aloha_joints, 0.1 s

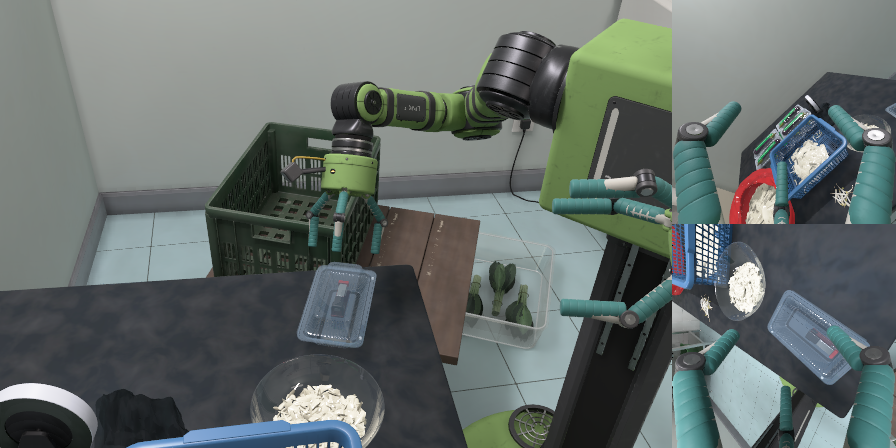R joints -50 25 62 140 -97 83 -8, 252 -375 880, 53 29 -80, 8 -95 -30, 102. L joints 50 30 -22 137 -117 64 6, 436 -5 1200, 49 -86 -10, -86 -47 -20, 102. Torso joints 693. Camera 878 123 1524, -62 -51 -59, -63 78 0
[0.865, 0.519, -0.389, 2.399, -2.034, 1.125, 0.108, 1.00, -0.868, 0.441, 1.083, 2.445, -1.686, 1.446, -0.138, 1.00, 0.693]

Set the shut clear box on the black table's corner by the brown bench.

[0.865, 0.520, -0.389, 2.399, -2.034, 1.124, 0.108, 1.00, -0.866, 0.478, 1.146, 2.467, -1.630, 1.482, -0.086, 1.00, 0.693]
